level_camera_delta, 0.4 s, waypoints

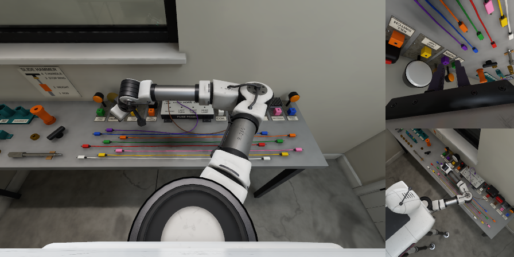R -297 518 437, -48 82 30, -51 1 -86, 24. Base. Head 0 55. Camera 1449, 0 82 57, 100 0 0

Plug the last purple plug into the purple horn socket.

R450559502510450531500 B500500500 E499500
